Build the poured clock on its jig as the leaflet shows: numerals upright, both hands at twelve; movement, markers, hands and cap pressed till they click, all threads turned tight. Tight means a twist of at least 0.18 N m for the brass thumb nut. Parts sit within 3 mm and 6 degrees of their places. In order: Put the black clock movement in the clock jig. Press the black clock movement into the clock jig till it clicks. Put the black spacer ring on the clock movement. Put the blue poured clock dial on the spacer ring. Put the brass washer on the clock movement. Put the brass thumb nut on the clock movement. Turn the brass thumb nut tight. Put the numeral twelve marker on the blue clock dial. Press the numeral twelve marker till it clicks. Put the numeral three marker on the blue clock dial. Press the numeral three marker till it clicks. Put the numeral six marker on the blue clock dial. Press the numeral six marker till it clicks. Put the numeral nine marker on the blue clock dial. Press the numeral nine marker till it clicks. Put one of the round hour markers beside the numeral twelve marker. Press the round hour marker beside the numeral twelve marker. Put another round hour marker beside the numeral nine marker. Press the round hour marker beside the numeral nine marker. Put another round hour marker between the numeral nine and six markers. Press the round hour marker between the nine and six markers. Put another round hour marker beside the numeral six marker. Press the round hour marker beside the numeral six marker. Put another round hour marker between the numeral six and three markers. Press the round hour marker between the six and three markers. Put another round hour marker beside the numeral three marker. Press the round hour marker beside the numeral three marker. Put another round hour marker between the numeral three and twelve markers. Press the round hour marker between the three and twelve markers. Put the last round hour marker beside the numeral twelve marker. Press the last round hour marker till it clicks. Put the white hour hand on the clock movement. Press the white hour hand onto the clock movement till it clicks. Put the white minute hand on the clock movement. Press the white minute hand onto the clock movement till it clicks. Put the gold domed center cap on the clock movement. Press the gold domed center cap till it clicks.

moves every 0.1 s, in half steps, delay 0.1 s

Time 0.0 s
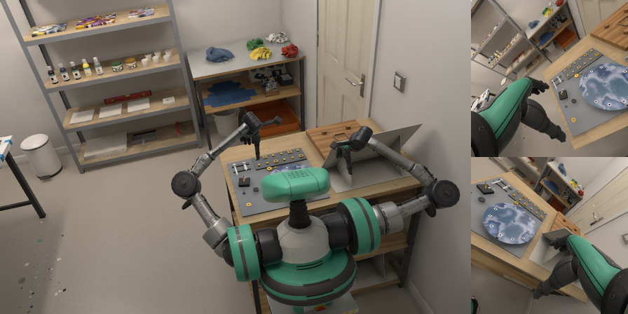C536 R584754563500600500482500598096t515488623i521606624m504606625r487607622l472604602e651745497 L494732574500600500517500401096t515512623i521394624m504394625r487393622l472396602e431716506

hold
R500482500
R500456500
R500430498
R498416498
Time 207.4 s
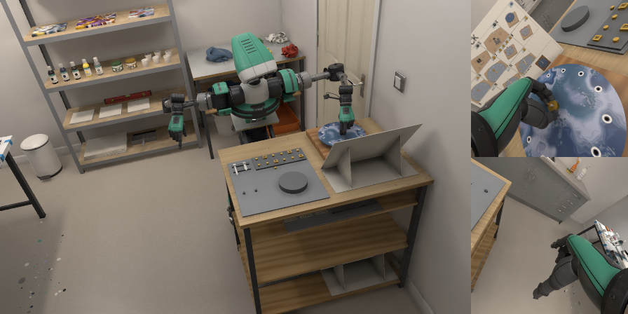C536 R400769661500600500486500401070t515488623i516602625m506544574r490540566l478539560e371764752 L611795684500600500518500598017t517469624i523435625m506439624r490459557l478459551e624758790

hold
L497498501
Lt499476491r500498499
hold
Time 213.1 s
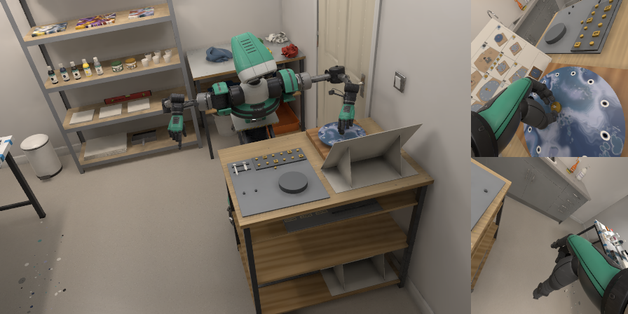C536 R400770661500600500486500401070t515488623i516602625m506544574r490540566l478539560e371764752 L611791684500600500542500591016t516467623i523437625m506436624r490459565l479461558e625760787

Lt499501502m500502501
Lt500495499i499503499m500503499r500500499l500500499
Lt501484495i499508497m499508497r500500497l501500497
Lt500500501i500499500m500500501r500501500l501500500
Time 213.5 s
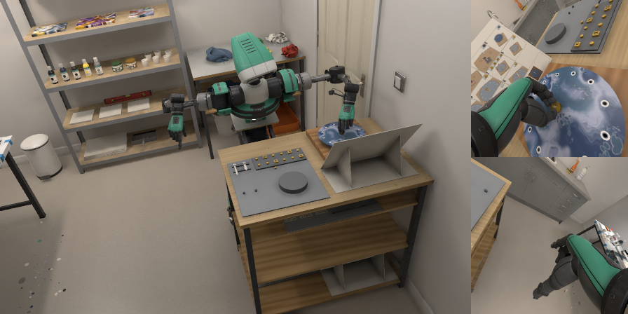C536 R400770661500600500486500401070t515488623i516602625m506544574r490540566l478539560e371764752 L611791684500600500542500591009t515465623i523441625m506440624r490459566l478461559e625760787

Lt500505502i501497501m500497501r500500501
L500502500t500508503
L500504500t500503500
hold
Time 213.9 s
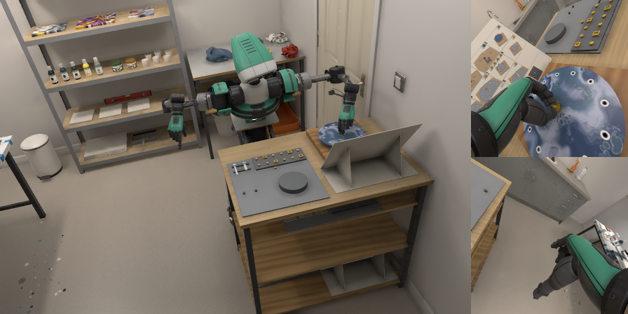C536 R400770661500600500486500401070t515488623i516602625m506544574r490540566l478539560e371764752 L611792684500600500542500591013t515467625i524440625m506439625r490460566l479461559e625760787

hold
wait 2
L500504500
L500508500
L499510502
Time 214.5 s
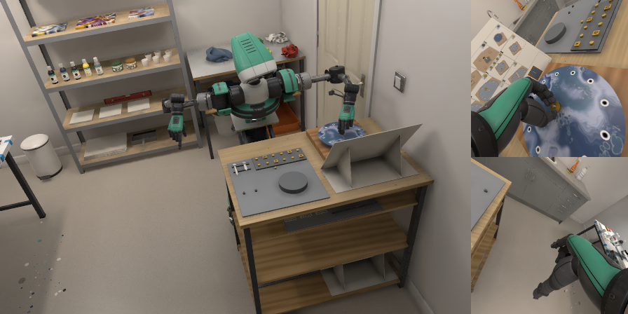C536 R400770661500600500486500401070t515488623i516602625m506544574r490540566l478539560e371764752 L611792684500600500542500591013t515467624i524440625m506439625r490460566l479461559e625760787

L501514503
L501518503
L502520501i500498501
hold
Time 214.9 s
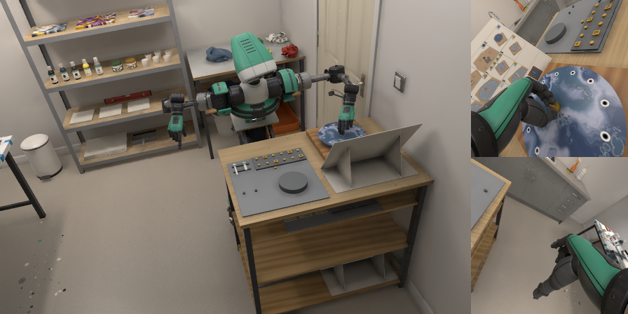C536 R399770662500600500486500401070t515488623i516602625m506544574r490540566l478539560e371764752 L611793684500600498542501591013t515468624i524441625m506439625r490460566l479461559e625759787

Lt500499500
L503520504t501495499i500499500m500502499r500500499l500500499
Lt501490498i500501500m500504499r500500497l500500498
Lt501489497i499503500m500504499l501500497
Lt501490497r500500497
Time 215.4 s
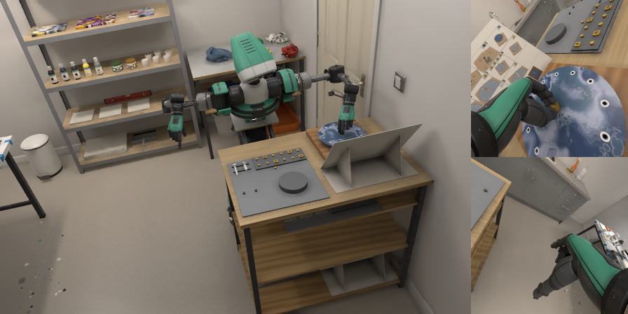C536 R399770662500600500486500401070t515488623i516602625m506544574r490540566l478539560e371764752 L611793684500600498542502591010t515466624i523440624m506440624r490460565l479461558e625759788

Ll500500498
L502514501t501496499i500500499m500501499l500499500
L502510501t501503500i500496500m500496500r500500502l500500502
L502504501t500508501i500493501m500494501r500499503l500500503
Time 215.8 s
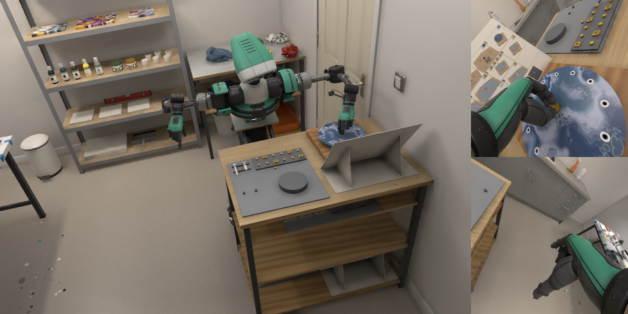C536 R399770662500600500486500401070t515488623i516602625m506544574r490540566l478539560e371764752 L611793684500600499542501591009t515464623i523441624m506440625r490460562l479461556e625759787

L502496501t500509501i500493502m500494501r500500502
L502490501t500510502i501493502r500500502l500500502
L500482500t500505501i501498500
L496468500t500501500
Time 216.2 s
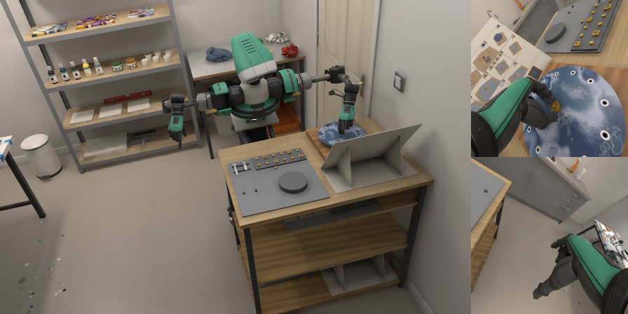C536 R400770661500600500486500401070t515488623i516602625m506544574r490540566l478539560e371764752 L611792684500600500542500591025t515473625i524433626m506434625r490460565l479461559e625760787

L486458498500502500500t500500499i500499500m500498500
L452466489500512500500t500501500i500498500m500497500
L416482480500522500500t500502500
L397496476500528500500m500499500
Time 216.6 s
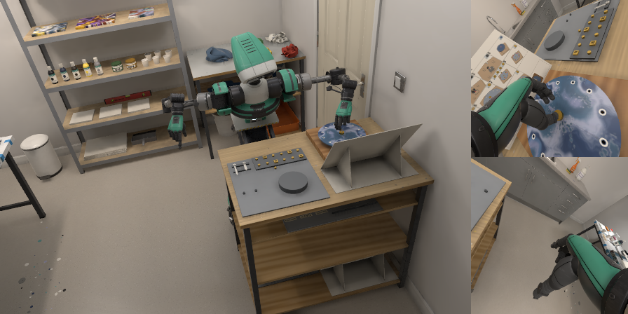C536 R400769662500600500486500401070t515488623i516602625m506544574r490540566l478539560e371764752 L604785683500600500547500588027t515474624i524432625m506432625r490460566l479461560e625761783

L390498475500528500500
L390500475500528500500
L389500477500528500500e491526421
L389500477500530500500e486522418
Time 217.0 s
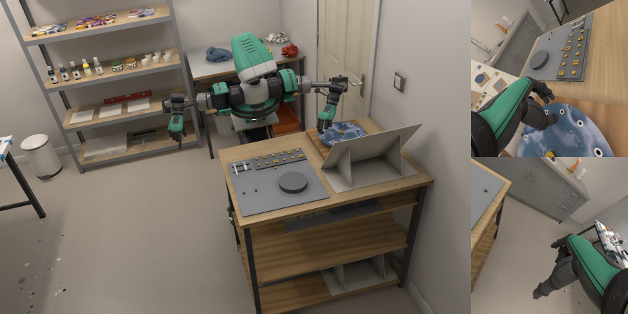C536 R400769661500600500486500401070t515488623i516602625m506544574r490540566l478539560e371764752 L582784678500600500564500577029t515475624i524431625m506431625r490460566l479461560e625768769

L397498478500526500500e482518421
L434500485500516500500
hold
hold
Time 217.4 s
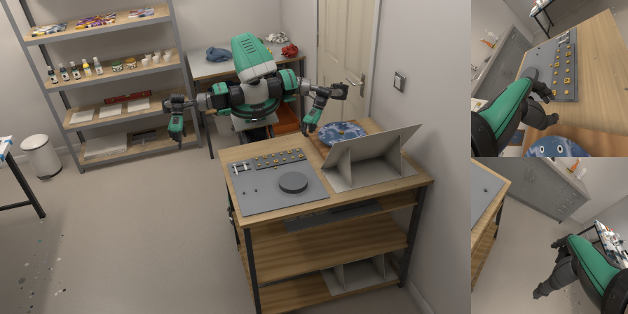C536 R399770661500600500486500401070t515488623i516602625m506544574r490540566l478539560e371764752 L564784674501600500575499566029t515475624i524431625m506431625r490460566l479461560e622771754

L503500504499500502500
hold
Le502488505
Le505478509
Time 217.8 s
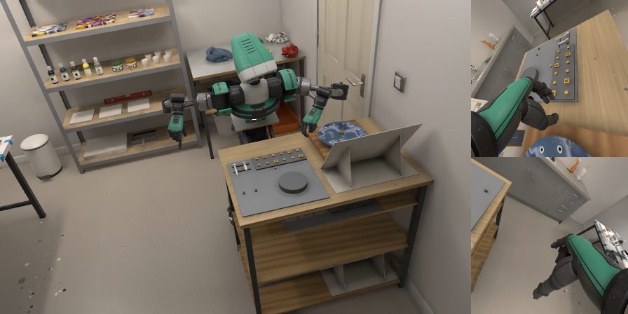C536 R400769661500600500486500401070t515488623i516602625m506544574r490540566l478539560e371764752 L564784674500600500575500566029t515475624i524431625m506431625r490460566l479461560e622772754

L500498500e505472509
Le505476509
hold
hold
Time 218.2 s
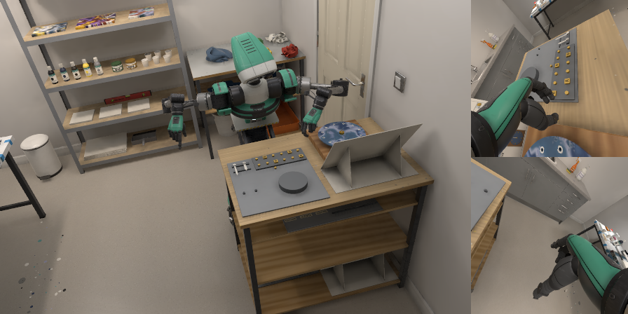C536 R400770661500600500486500401070t515488623i516602625m506544574r490540566l478539560e371764752 L564784674500600500575500566029t515475624i524431625m506431625r490460566l479461560e623767756

hold
L456500490500512500500
L412500481500524500500
L388500474500528500500
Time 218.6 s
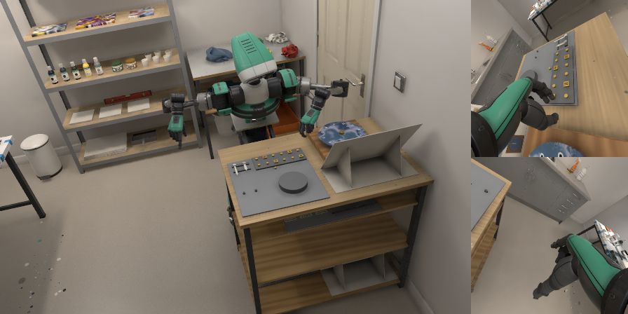C536 R400769662500600500486500401070t515488623i516602625m506544574r490540566l478539560e371764752 L559784673500600500579500562029t515475624i524431625m506431625r490460566l479461560e622767754

L388500474500528500500
L389500477500528500500e449500412
L391498477500528500500e444496418
L391498478500528500500e437496422
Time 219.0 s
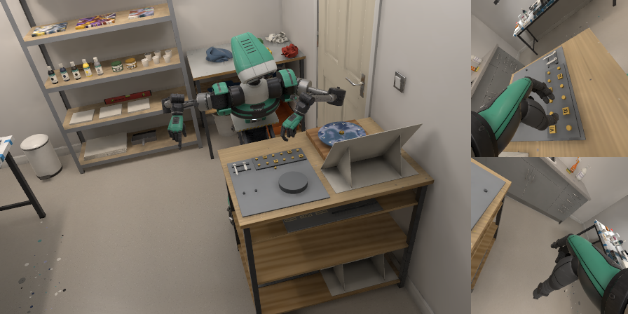C536 R400770661500600500486500401070t515488623i516602625m506544574r490540566l478539560e371764752 L535784668501600500590499544029t515475624i524431625m506431625r490460566l479461560e613768735

L390502475499528502500e429498425
L392512476499530502500e427502430
L400526477499530502500e428506442
L428554484497520501500
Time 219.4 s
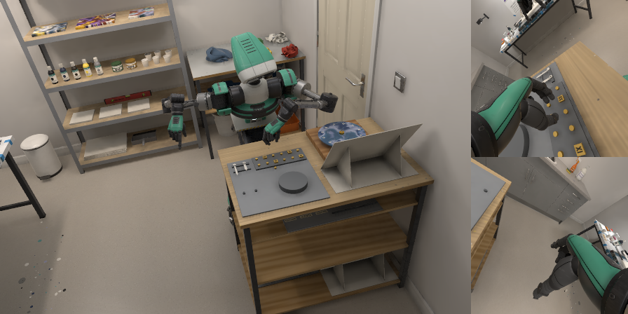C536 R399770661500600500486500401070t515488623i516602625m506544574r490540566l478539560e371764752 L512786664500600501597499524029t515475624i524431625m506431625r490460566l479461560e598767719

L456574490
L481572498
L496552500500500500500
L502530501500500500500
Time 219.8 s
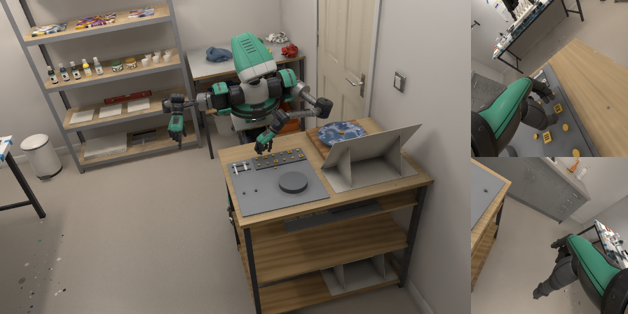C536 R400770661500600500486500401070t515488623i516602625m506544574r490540566l478539560e371764752 L504799662500600500598500518029t515475624i524431625m506431625r490460566l479461560e590773714

L502514501
hold
hold
L500498500
hold
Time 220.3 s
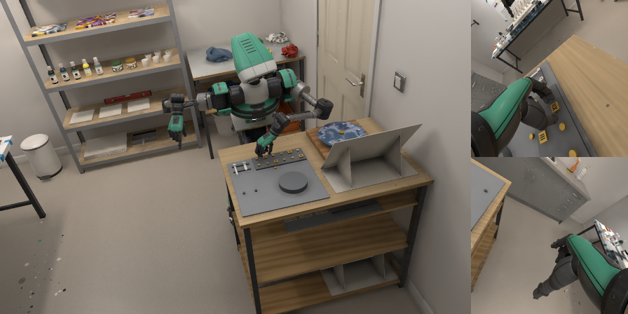C536 R400770661500600500486500401070t515488623i516602625m506544574r490540566l478539560e371764752 L504802662500600500598500518029t515475624i524431625m506431625r490460566l479461560e591775715

hold
L500502500
L498506499
L496508500500502500500
L496508500
L498510499
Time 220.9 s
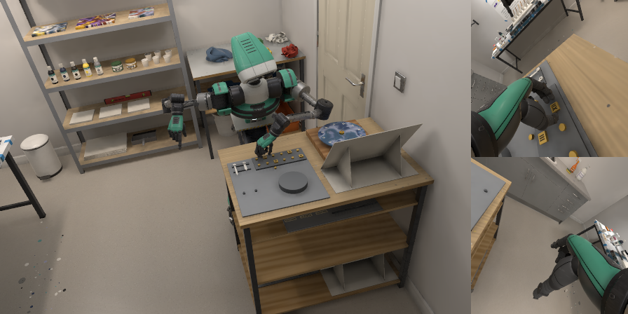C536 R400770661500600500486500401070t515488623i516602625m506544574r490540566l478539560e371764752 L504803662500600500598500517029t515475624i524431625m506431625r490460566l479461560e590776715

L498510499
L498510499
L500508500
L500508500
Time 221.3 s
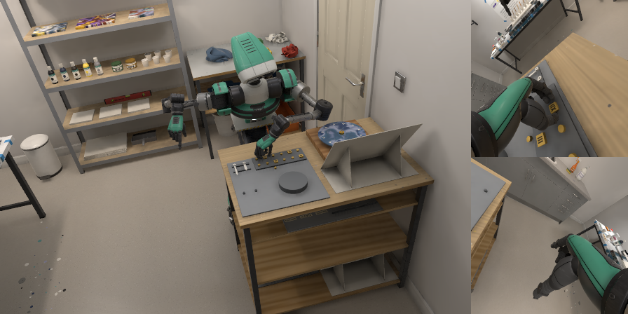C536 R400770661500600500486500401070t515488623i516602625m506544574r490540566l478539560e371764752 L503805662500600500599500517029t515475624i524431625m506431625r490460566l479461560e590777715

L500506500
L500500500
hold
hold
hold
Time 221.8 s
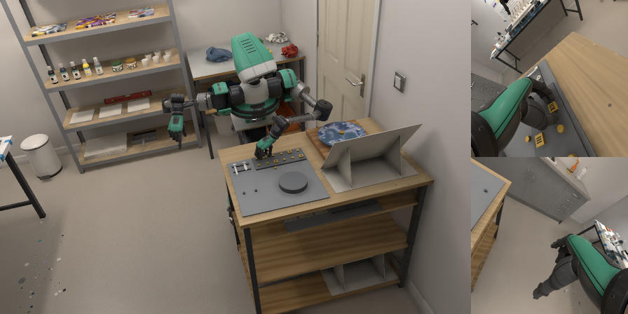C536 R400770661500600500486500401070t515488623i516602625m506544574r490540566l478539560e371764752 L503806662500600500599500517029t515475624i524431625m506431625r490460566l479461560e590777715

Li499500500
hold
Lt500499500
Lt500495500i500505500m500505500
hold
Lt500495500i500505500m500505500
Lt500496500i500505500m500505500
Lt500501500i500505500m500505500
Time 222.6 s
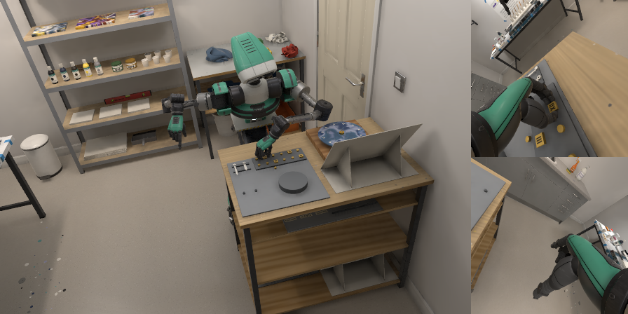C536 R400770661500600500486500401070t515488623i516602625m506544574r490540566l478539560e371764752 L503806662500600500599500517020t515471624i523436625m506436625r490460566l479461560e590777715

Lt500498499i500501499m500501499
Lt501492498i500502499m500502499r500500499l500500499
Lt501486496i499503498m500503498r500500497l500500497
Lt501485496i499505499m500505498l501500497
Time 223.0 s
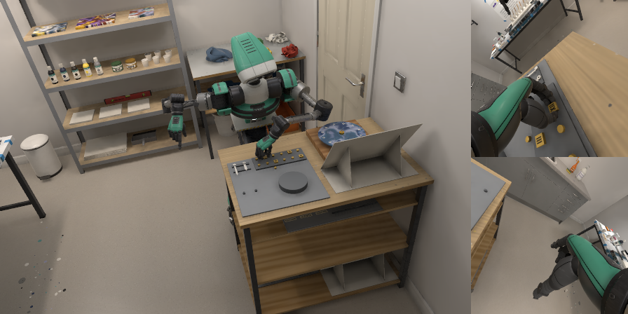C536 R399770661500600500486500401070t515488623i516602625m506544574r490540566l478539560e371764752 L503806662500600500599500517018t515471624i524437625m506438625r490460566l479461560e590777715

Lt501487496i499506498r500500497
Lt501488497m500506498r500500497l501499497
hold
Lr500500497l500500498
